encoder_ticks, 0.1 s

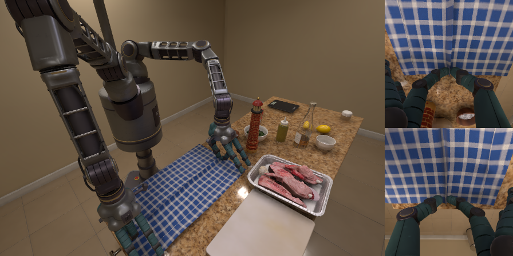R joints 80 35 3 111 -23 15 -12, 162 -750 938, 0 0 -100, 71 -70 0, 10, tips 0 -33 231, 37 163 207, 0 5 234, -37 163 207. L joints -8 92 46 78 -84 67 40, 582 -314 940, 0 1 -100, -71 70 1, 1, tips 0 19 232, 37 -164 207, 0 -10 236, -37 -159 211. Torso joints 325. Camera 466 -1155 1679, -4 84 -53, 100 1 -6
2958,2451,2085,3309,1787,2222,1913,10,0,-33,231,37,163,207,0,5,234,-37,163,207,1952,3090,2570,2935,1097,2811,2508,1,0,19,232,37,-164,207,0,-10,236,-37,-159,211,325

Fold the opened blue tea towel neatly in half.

2960,2455,2084,3310,1786,2215,1913,0,0,-16,226,37,154,215,0,-18,222,-37,154,215,1953,3092,2567,2937,1093,2806,2511,0,0,0,224,37,-154,215,0,16,222,-37,-154,215,324
